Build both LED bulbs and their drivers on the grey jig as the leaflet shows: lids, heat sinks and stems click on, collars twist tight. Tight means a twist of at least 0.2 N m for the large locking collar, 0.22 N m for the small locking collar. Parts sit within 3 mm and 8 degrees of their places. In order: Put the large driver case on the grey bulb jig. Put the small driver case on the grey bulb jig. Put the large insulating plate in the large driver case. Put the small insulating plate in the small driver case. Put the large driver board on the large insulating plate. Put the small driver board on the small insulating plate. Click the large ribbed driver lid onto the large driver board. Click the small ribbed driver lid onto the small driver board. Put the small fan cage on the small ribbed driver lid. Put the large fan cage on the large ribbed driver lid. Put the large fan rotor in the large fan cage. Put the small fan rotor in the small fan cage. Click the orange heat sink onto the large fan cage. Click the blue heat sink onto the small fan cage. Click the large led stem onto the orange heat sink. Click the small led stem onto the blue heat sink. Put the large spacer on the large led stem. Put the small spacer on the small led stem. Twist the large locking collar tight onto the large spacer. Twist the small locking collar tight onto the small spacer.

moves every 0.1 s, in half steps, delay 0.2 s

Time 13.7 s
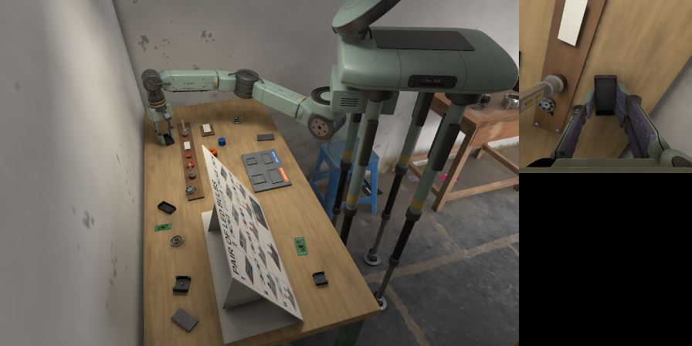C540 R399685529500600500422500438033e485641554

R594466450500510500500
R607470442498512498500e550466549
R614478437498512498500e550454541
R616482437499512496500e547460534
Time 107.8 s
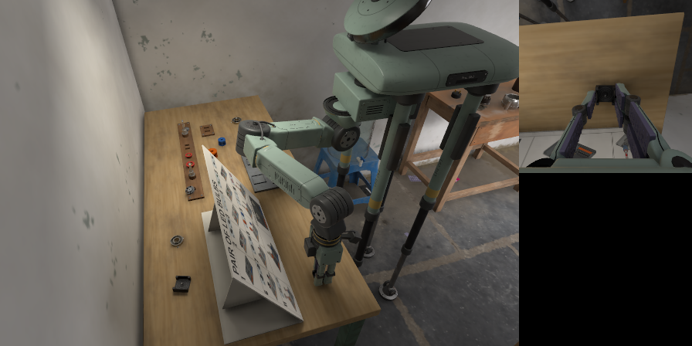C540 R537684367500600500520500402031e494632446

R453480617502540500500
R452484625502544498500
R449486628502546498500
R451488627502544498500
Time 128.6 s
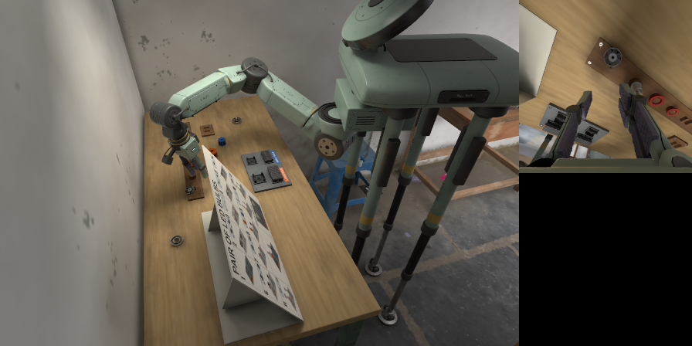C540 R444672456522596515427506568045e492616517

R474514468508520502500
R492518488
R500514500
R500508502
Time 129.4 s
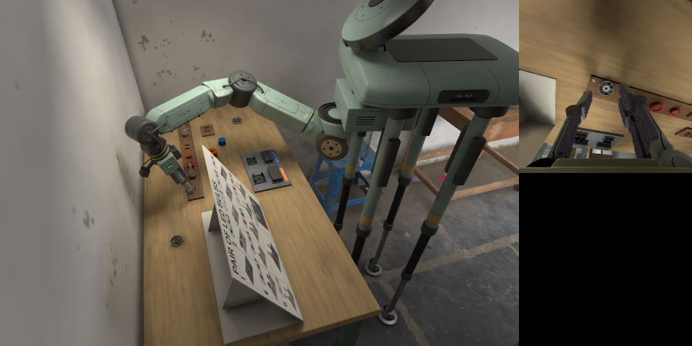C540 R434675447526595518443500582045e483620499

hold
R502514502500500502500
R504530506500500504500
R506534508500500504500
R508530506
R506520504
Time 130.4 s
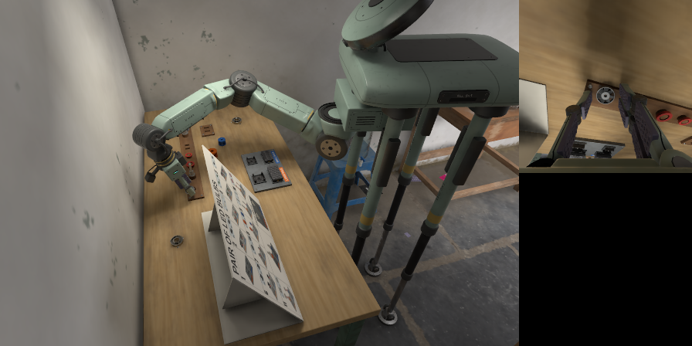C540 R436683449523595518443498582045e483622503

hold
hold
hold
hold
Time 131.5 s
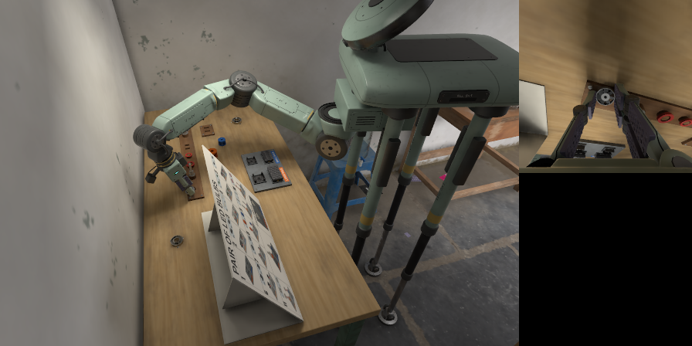C540 R436684449524595518443498582029e483622504

R496484498
R496470496500498500500
R516462504496492502500
R542462518492486504500
R574466532488480504500e544484584
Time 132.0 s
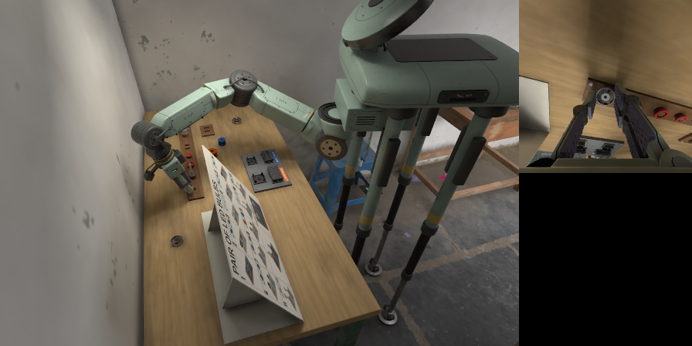C540 R436680448523596518442498581029e483621503

R598468540486474506500e554496604
R614476542486472506500e564500608
R620478538486470506500e562520606
R624484534486470506500e560532598
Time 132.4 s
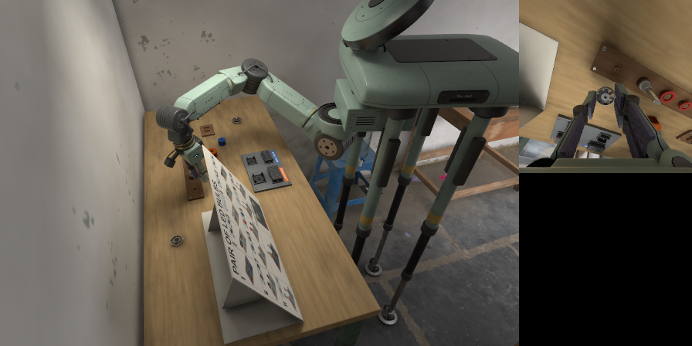C540 R452673455515598514430501571029e492617518

R622488530486470508500e564530588
R622490524486472508500e566522572
R616492516488474508500
R598500510490478506500
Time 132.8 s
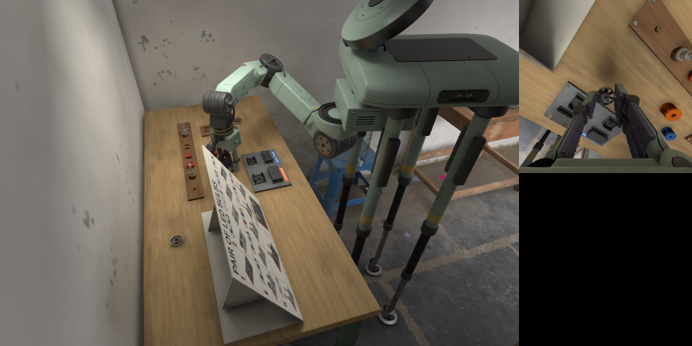C540 R477670461506600506416501554029e506621538

R574506508492484504500
R542512504496492502500
R518514500
R504514498
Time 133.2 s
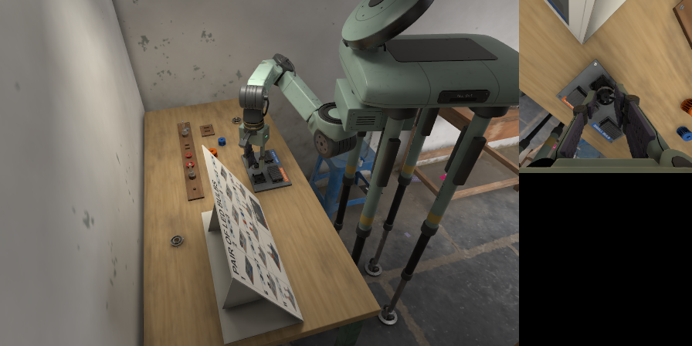C540 R494670464500600501410500543029e517625549

hold
hold
R500500500
hold
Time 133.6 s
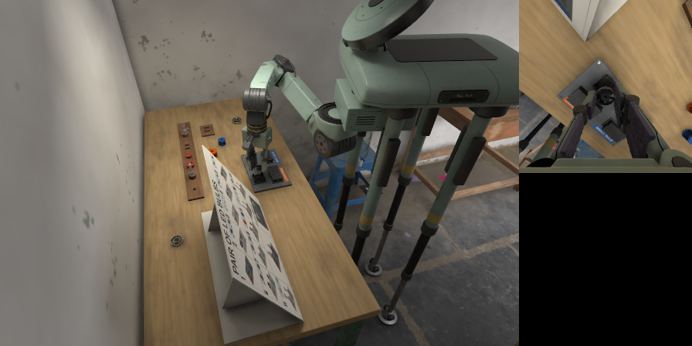C540 R497672464500600500409500542029e518627550

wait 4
R498516500
R498532500
R500538500
R500530500
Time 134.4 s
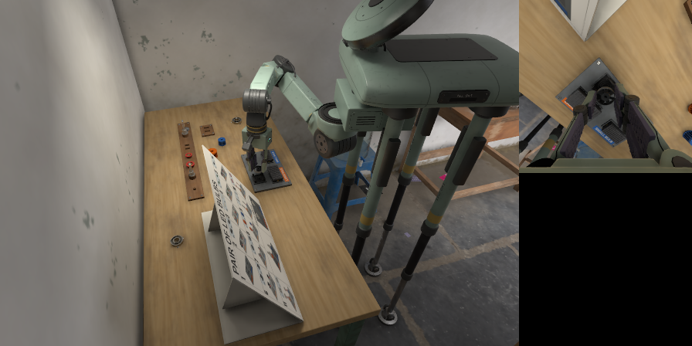C540 R496674464500600500409500542029e517627550

R500520500
R500512500
R500508500
R500504500500500500516
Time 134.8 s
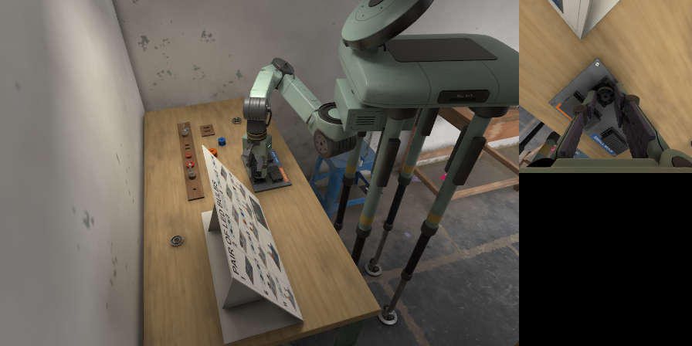C540 R496680464500600500409500542029e517630551

hold
hold
hold
hold
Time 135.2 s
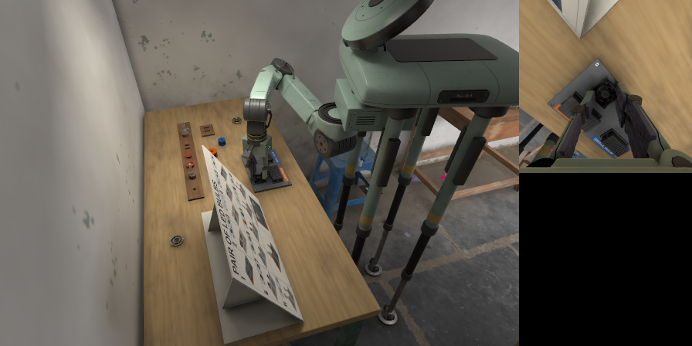C540 R496681464500600500409500542038e517630551

hold
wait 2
R498482502500496500500
R492462510500492500500
R474442530500486500500
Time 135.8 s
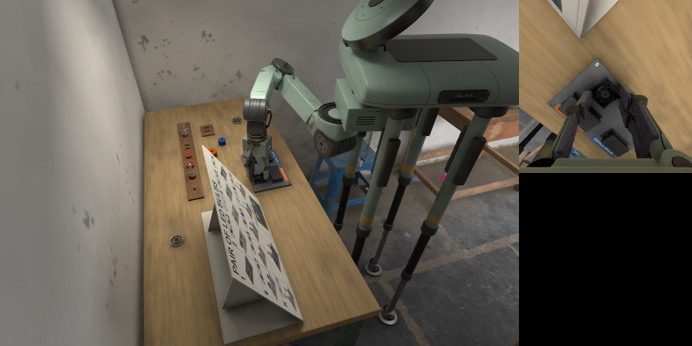C540 R496680464500600500409500542045e517630551

R454432554500480500494e528500516
R436436576500476500500e550482520
R424444588500472500500e552478518
R418454594502472500500e546474512
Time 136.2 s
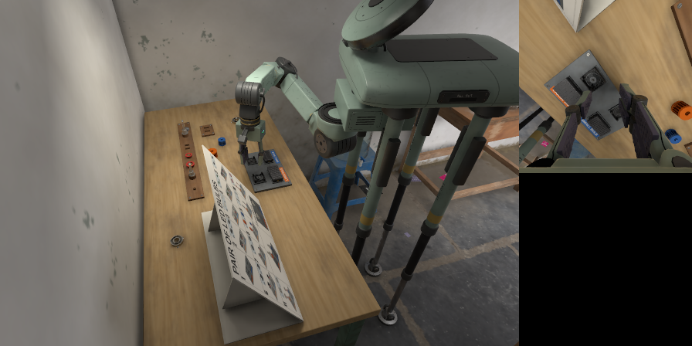C540 R490668471500600500405500531044e520630553

R416464596502472500500e528484506
R416470598502472500500e524478502
R414474600500472502500e510490500
R410478600502474502500e490502496
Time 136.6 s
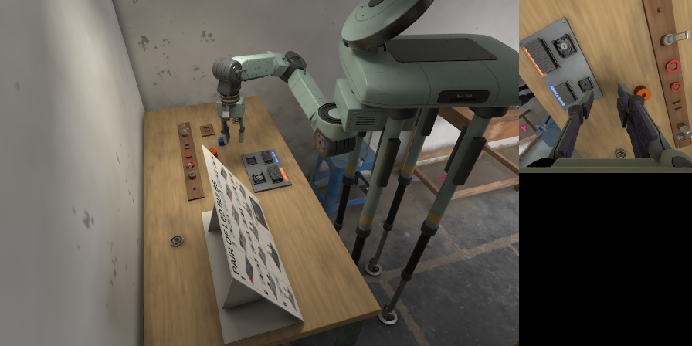C540 R473659491501600500401501511039e529626555

R408484598502474502500e486490490
R408488596502472502500e480488486
R410488598502472502500e468494482
R406494600502472502500e452510480
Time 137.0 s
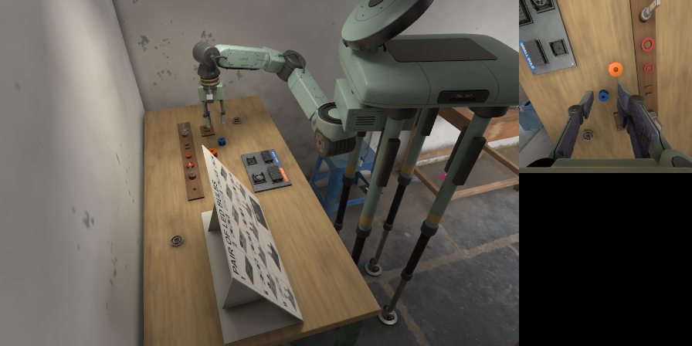C540 R457655509501600499400501495039e528624555

R402502598502472502500e442512474
R402512594502472502500
R404524590502472502500
R412546576504474502500
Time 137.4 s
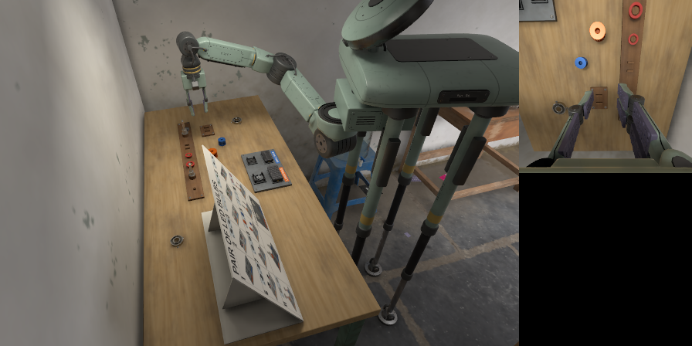C540 R436653531501600499404500473039e519625550

R422566562504474502500
R446582540504476502500
R468584520502480502500
R486570508502488502500
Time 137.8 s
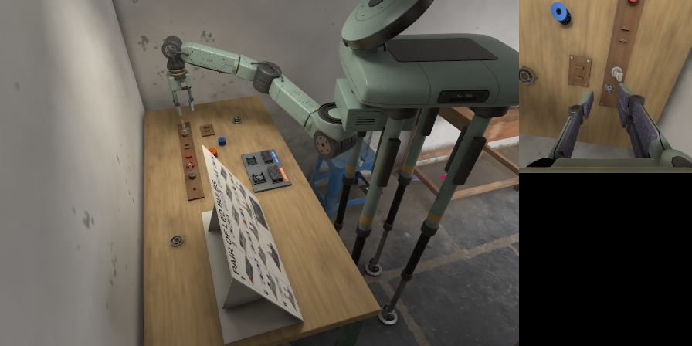C540 R421661545501600499410501457039e505630542

R494540502
R498520500
R500510500
hold
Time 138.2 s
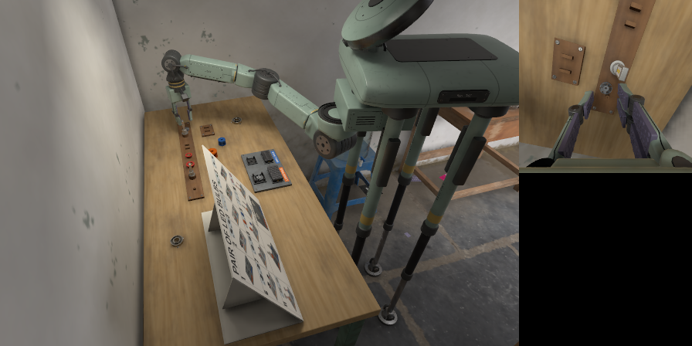C540 R417675548501600500414500449039e504636543

hold
R498500498
hold
hold
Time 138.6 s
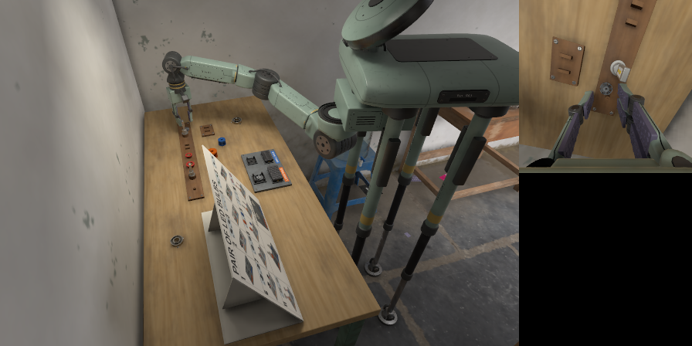C540 R417676548500600500414500449039e504637544

hold
R500514500
R500528498
R500536498
R498532498
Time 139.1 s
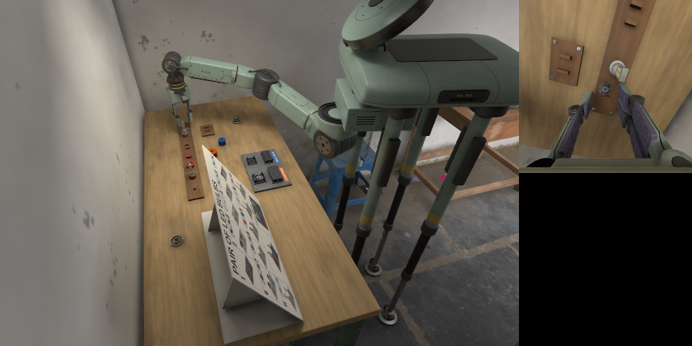C540 R416677548500600500414500449039e504637544

R500524500
R500516500
R500508502
R500504502
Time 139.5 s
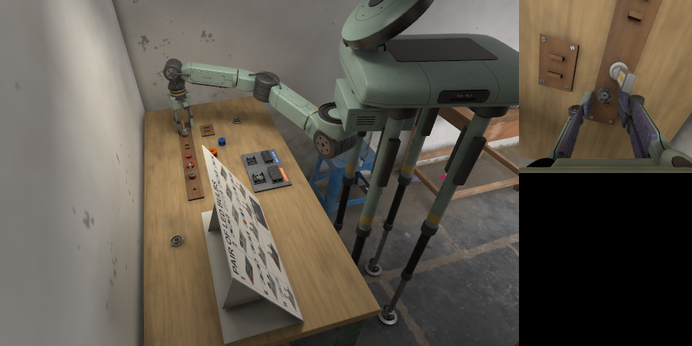C540 R416683547500600500414500449039e505641545

hold
R500500500500500500481
hold
hold
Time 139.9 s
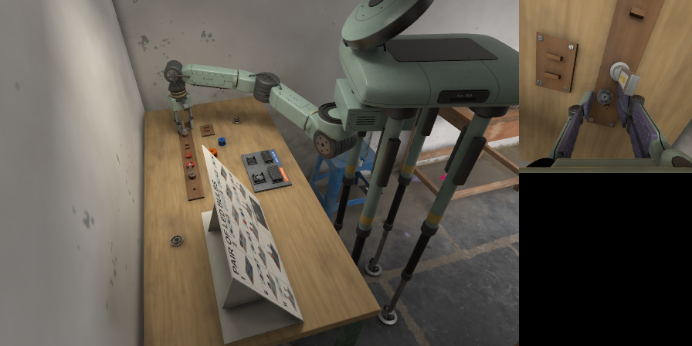C540 R416685548500600500414500449039e505641546

hold
hold
hold
R500500500500500500494
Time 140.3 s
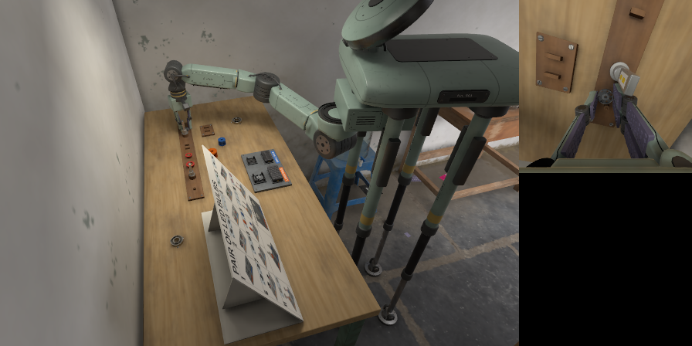C540 R416685547500600500414500449025e505641545

hold
hold
hold
hold
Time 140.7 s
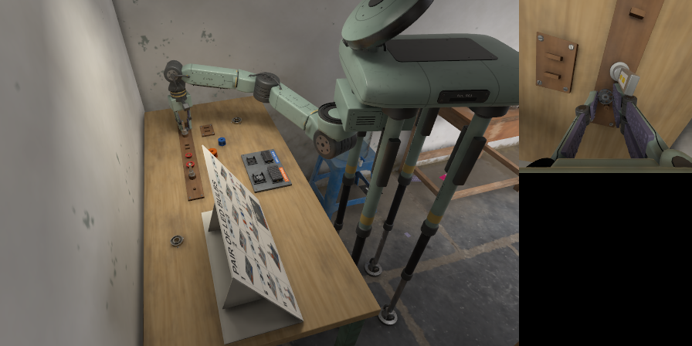C540 R416685547500600500414500449024e505641545

R502484500
R508464502500504500500
R534450504500512502500
R566448508500522500500
R600454502500530500500e594456552
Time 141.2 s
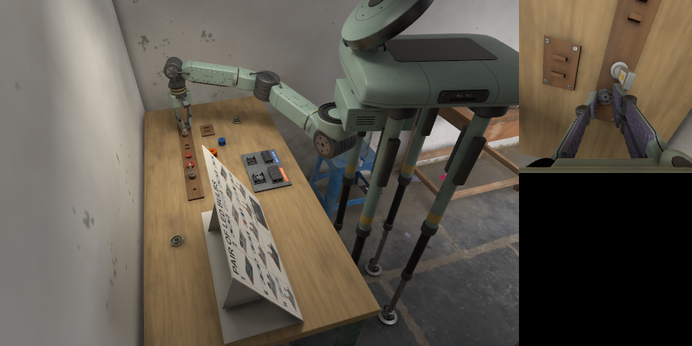C540 R417680548500600500413500450024e505640545

R620462490498534498500e618456554
R628472470498536498500
R628476452498538498500
R616484432498536498500
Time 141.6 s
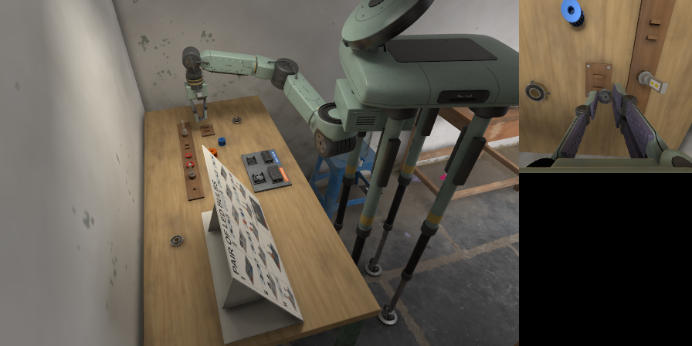C540 R435672548499600501406499467024e523632555

R610488418498536498500
R602492406498536498500
R594494398496536496500e550482502
R582496392496536498500e532482498
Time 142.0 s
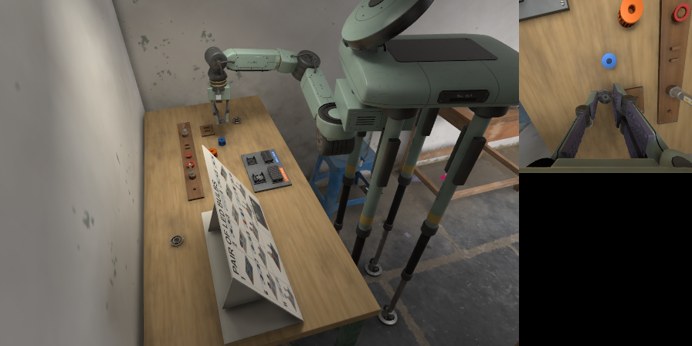C540 R462668533499600501400499495024e544627561

R578500384498538498500
R572502382498538498500e506472488
R566506382498536498500e482492494
R554512396498530498500e466508500
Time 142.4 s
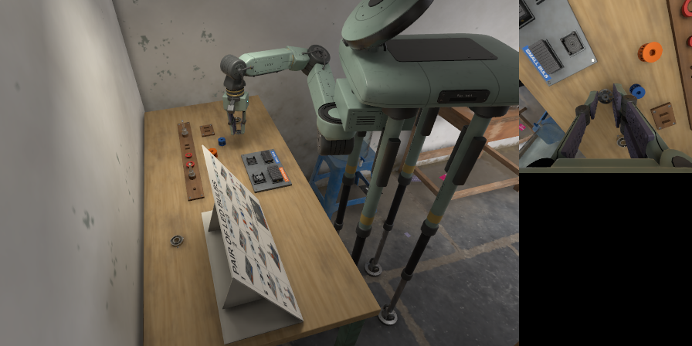C540 R477667513499600501402499518024e552622560

R542516414498524498500e466498494
R524520446496516498500
R510520476
R502516492
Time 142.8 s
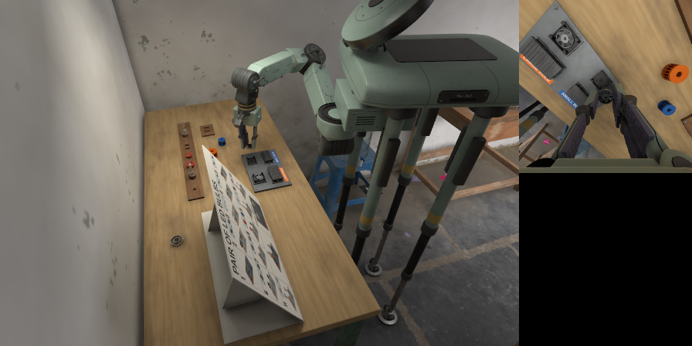C540 R489670491500600501408500540024e548620559

R500510498
hold
R500502500
hold
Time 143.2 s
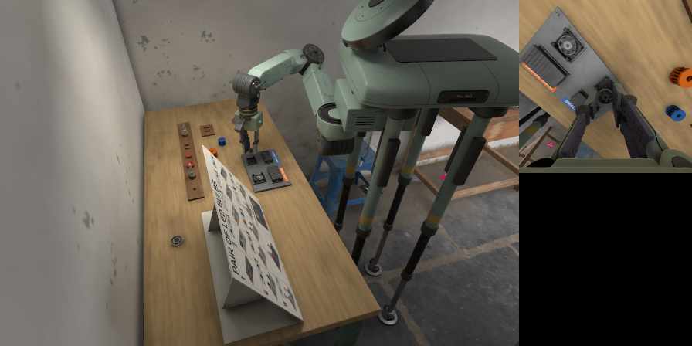C540 R489673489500600500409501542024e547620559

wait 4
R500516500
R500532498
R500534498
R500528500
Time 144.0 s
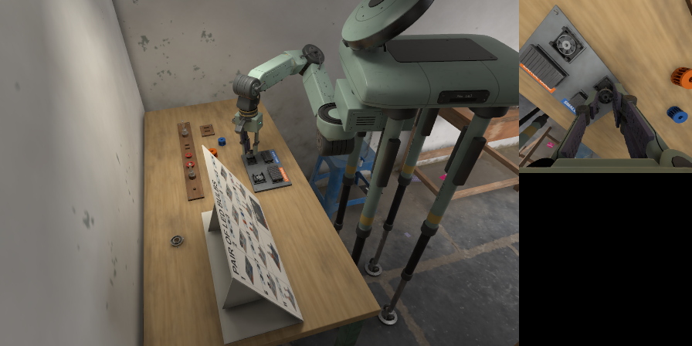C540 R489675489501600500409501542024e546621559

R500518500
R500512500
R500506500
R500504500500500502516
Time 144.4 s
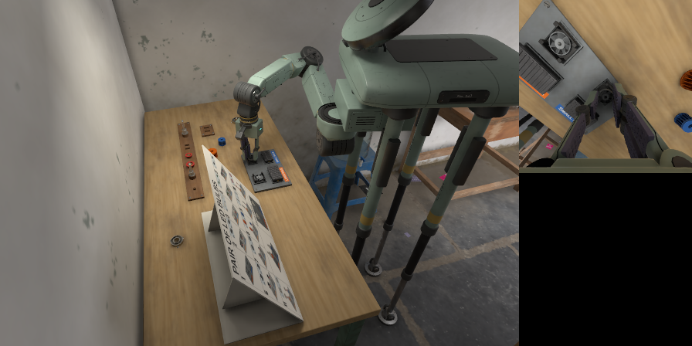C540 R489680489500600500409501542024e546623560

hold
hold
hold
hold
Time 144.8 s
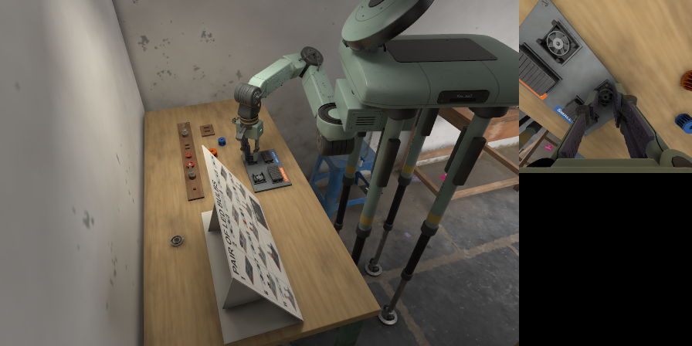C540 R489681489500600500409500542024e546623560

hold
hold
hold
hold
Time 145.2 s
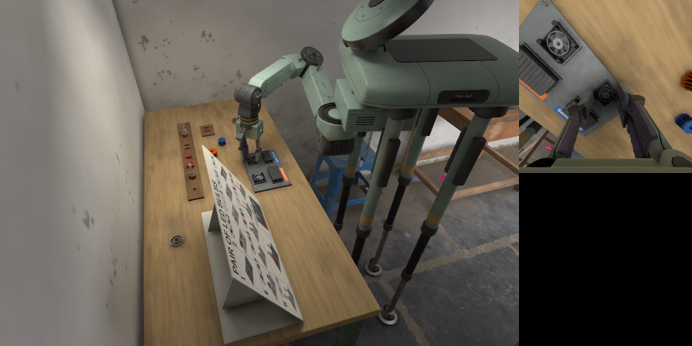C540 R489681489500600500409500542040e546623560

hold
R492488504
R476474508500502500500
R444466516500504500500e456518496
R414470524502506498511e436522494
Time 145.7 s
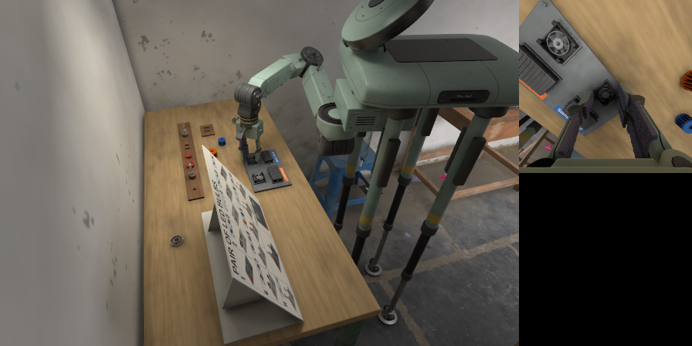C540 R489680489500600500409500542040e546623560

R388476532500508498500
R382482534500508500500
R388488532502506502500
R402496530502506502500
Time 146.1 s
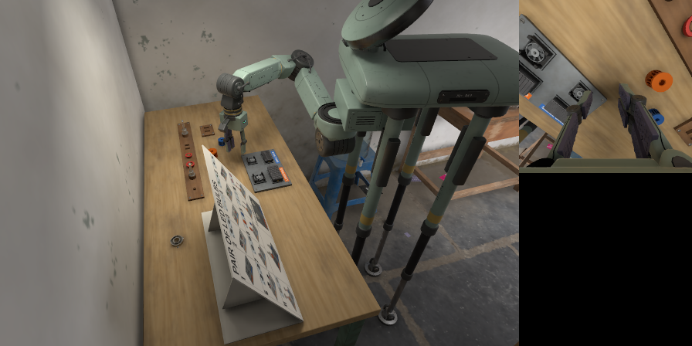C540 R473674494501600500411501545046e535626558

R430506520
R458512512
R480514506
R494512502
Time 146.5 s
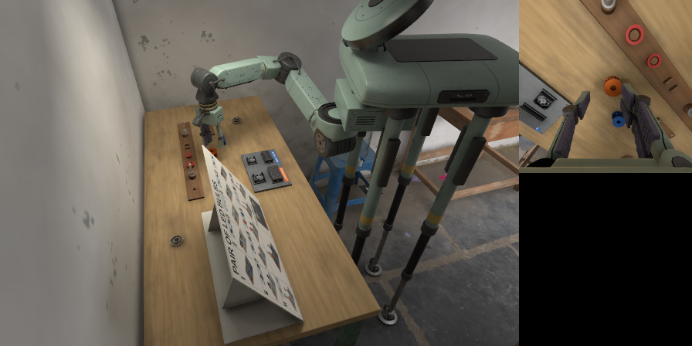C540 R453673500501600500413501549051e524626553

R500508500
hold
R500502500
hold
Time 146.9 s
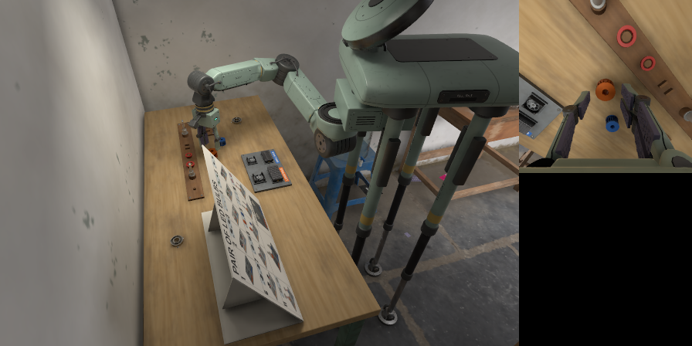C540 R451675500500600500413500549051e523627553

hold
R502514500
R502528502
R500536502
R500532500
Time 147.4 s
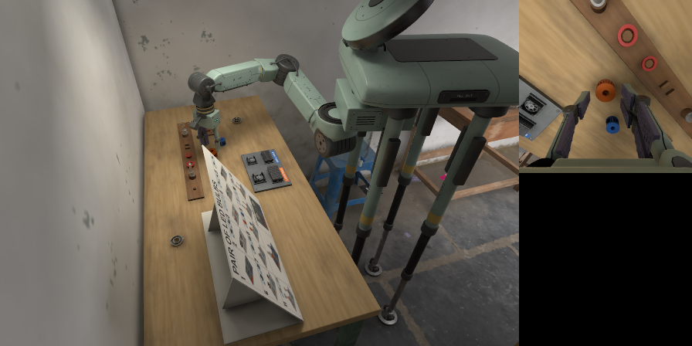C540 R451677500500600500413500549051e523628553

R500524498
R500516500
R500508500
R500504500
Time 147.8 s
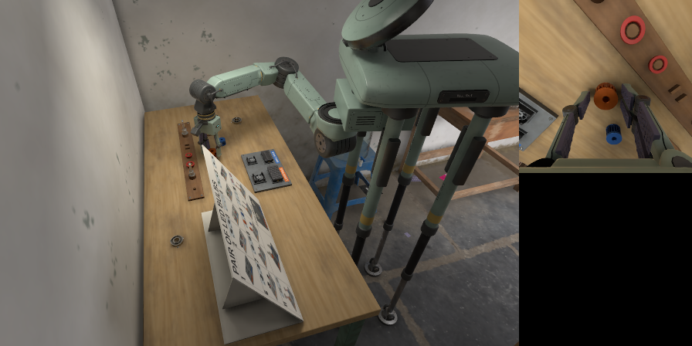C540 R451683500500600500413500549051e523630554

hold
R500500500500502500476
hold
R500500500500500500500
hold
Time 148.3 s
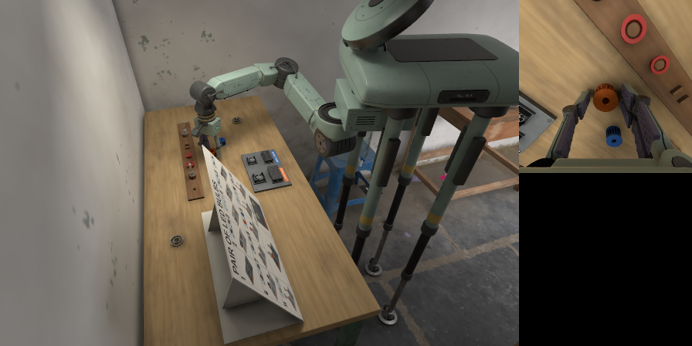C540 R451684500500600500413500549050e523631555

hold
hold
hold
hold
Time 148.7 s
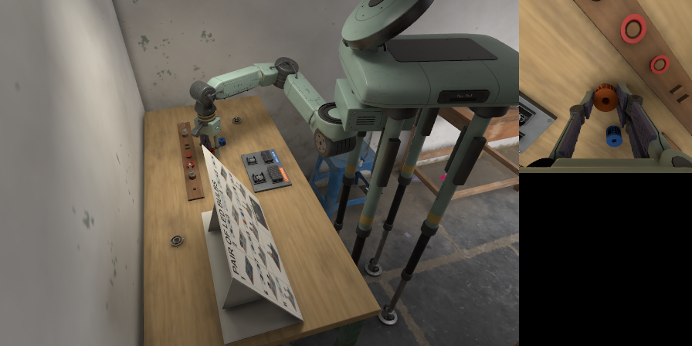C540 R451684500500600500413500549036e523631555

hold
hold
R504484498
R512466492500502500500
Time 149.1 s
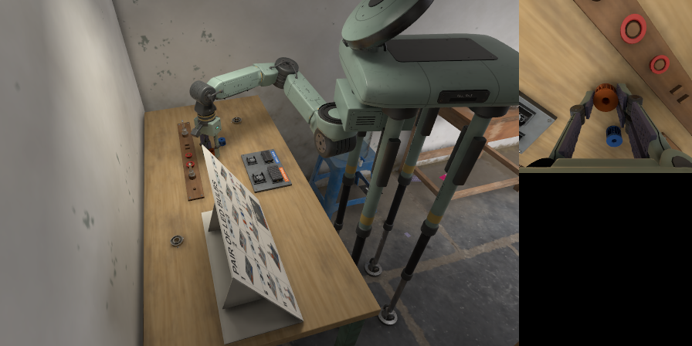C540 R451684500500600500413500549036e523631555

R536454472500506500500
R562454450500508500500
R582458434500508500500
R592464426500510498500
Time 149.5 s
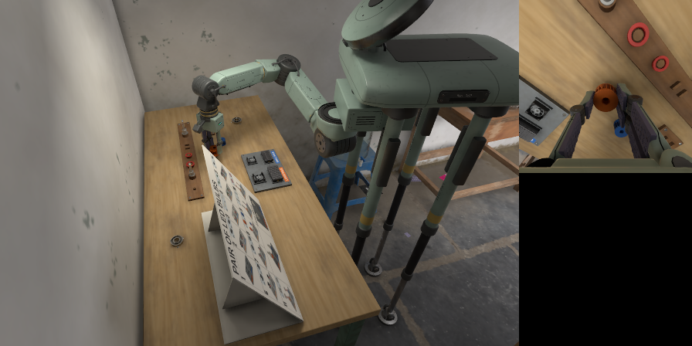C540 R454678498500600500414500551036e524628554

R600472420500512498500e504486496
R604474416500512498500e492496494
R602480418498510498500
R596484422498510498500e476496486
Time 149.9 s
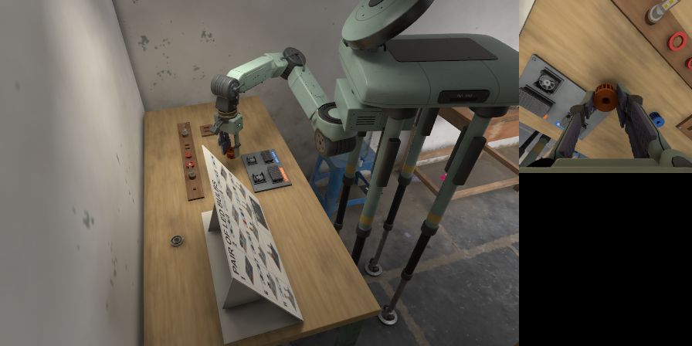C540 R475670481499600501418499558036e528621553

R582492434498508498500e472498486
R562500450498506498500e478492484
R538510470
R518514486500502498500
